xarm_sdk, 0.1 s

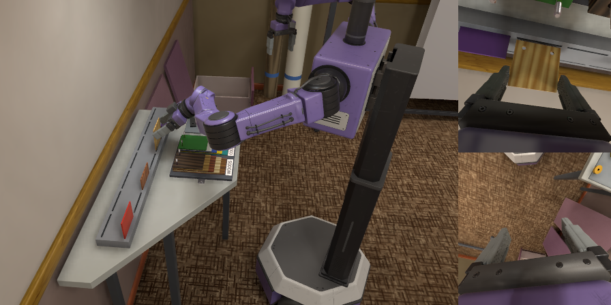R 383 -291 257, 0 0 -100, 62 79 0, 94. L 629 264 109, 71 30 -63, -38 92 0, 88. Base. Camera -114 1199 935, 34 -70 -63, -89 -45 2
right.set_servo_cartesian([382.9, -291.3, 257.3, 179.7, -0.1, 141.9])
right.set_gripper_position(850)
left.set_servo_cartesian([628.8, 263.7, 108.7, 179.7, 50.6, -157.8])
left.set_gripper_position(795)
base.move(0.0, 0.0, 0.0)

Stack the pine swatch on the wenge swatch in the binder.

right.set_servo_cartesian([382.9, -291.2, 257.0, 179.7, -0.1, 141.9])
left.set_servo_cartesian([620.8, 266.0, 143.6, 167.5, 49.0, -173.7])
left.set_gripper_position(723)
base.move(0.2, 0.0, 0.0)
